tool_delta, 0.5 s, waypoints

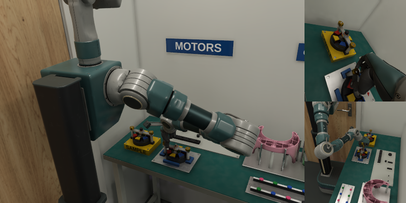R 20 682 1015, -1 100 0, -10 0 100, 7, tips 16 31 106, 18 62 107, 7 44 63, -10 41 57, -22 41 52. Base. Camera 737, -3 41 91, 100 7 0

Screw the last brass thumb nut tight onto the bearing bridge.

R500499500500500543493t503511494i502489494m500501499r500502499l500501500 B500500500
